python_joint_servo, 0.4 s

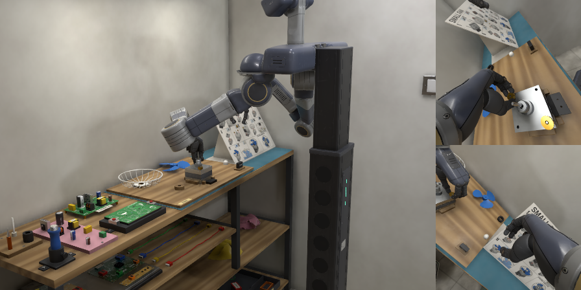R joints 68 41 -60 129 43 -101 13, 407 -236 1042, 0 0 -100, 98 21 0, 29, tips 15 25 124, 24 69 125, 6 69 125, -10 41 66, -21 39 59. L joints 35 62 -89 86 81 -56 -34, 469 17 909, 0 0 -100, -19 98 0, 10, tips 15 -34 123, 24 -58 125, 6 -58 124, -10 -40 62, -21 -39 56. Torso joints 637. Base. Camera -680 1646 1476, 52 -82 -24, -85 -53 -2
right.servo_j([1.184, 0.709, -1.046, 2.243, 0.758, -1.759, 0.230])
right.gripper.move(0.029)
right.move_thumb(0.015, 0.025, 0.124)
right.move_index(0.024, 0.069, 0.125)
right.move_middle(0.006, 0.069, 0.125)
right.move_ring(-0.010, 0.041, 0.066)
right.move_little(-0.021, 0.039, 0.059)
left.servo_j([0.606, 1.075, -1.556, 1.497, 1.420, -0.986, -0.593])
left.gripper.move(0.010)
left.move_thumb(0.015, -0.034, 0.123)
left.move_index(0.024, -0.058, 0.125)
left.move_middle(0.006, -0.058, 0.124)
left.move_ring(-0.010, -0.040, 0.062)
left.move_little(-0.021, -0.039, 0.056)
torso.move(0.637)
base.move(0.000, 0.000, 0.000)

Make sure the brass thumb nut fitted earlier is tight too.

right.servo_j([1.179, 0.715, -1.040, 2.245, 0.764, -1.764, 0.236])
right.move_index(0.024, 0.068, 0.126)
right.move_ring(-0.010, 0.041, 0.065)
right.move_little(-0.022, 0.039, 0.060)
left.servo_j([0.512, 1.111, -1.502, 1.336, 1.648, -1.141, -1.028])
left.gripper.move(0.000)
left.move_thumb(0.019, -0.068, 0.106)
left.move_index(0.020, -0.038, 0.116)
left.move_middle(0.005, -0.041, 0.116)
left.move_ring(-0.010, -0.041, 0.059)
left.move_little(-0.021, -0.040, 0.053)
torso.move(0.635)
